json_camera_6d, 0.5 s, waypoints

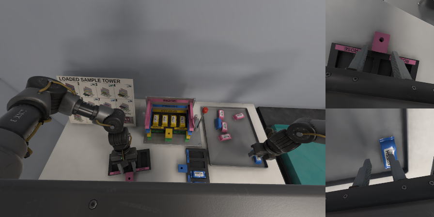R 488 246 713, 0 56 83, 100 3 -2, 38. L -170 304 667, 7 90 44, -99 12 -7, 50. Base. Head 1 56. Camera 771, 0 -56 -83
{"right": {"position": [0.488, 0.246, 0.713], "rotation": [0.036, -0.827, 0.562, 0.999, 0.028, -0.023], "gripper": 0.038}, "left": {"position": [-0.170, 0.304, 0.667], "rotation": [0.118, 0.430, -0.895, -0.990, 0.118, -0.073], "gripper": 0.050}, "base": [0.000, 0.000, 0.000], "head": [0.017, 0.976]}

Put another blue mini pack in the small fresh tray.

{"right": {"position": [0.509, 0.243, 0.706], "rotation": [0.067, -0.826, 0.560, 0.998, 0.055, -0.039], "gripper": 0.041}, "left": {"position": [-0.171, 0.304, 0.667], "rotation": [0.118, 0.430, -0.895, -0.990, 0.118, -0.073], "gripper": 0.050}, "base": [0.000, 0.000, 0.000], "head": [0.016, 0.976]}
